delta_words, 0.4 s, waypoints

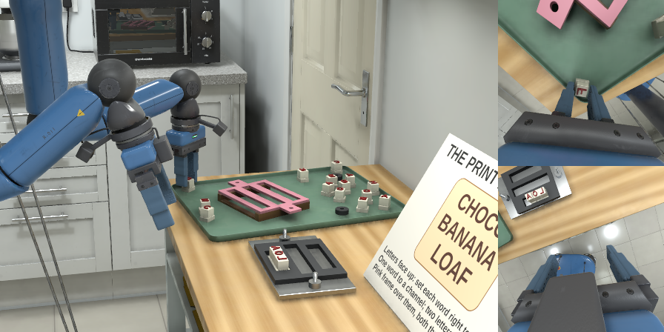R -136 484 1270, 34 94 2, 5 0 -100, 94. L -145 628 1846, 0 100 0, -53 0 -85, 28. Base. Camera 661, 0 31 95, 100 0 0

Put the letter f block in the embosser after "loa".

R right 0 L down 1 close 28 B500500500
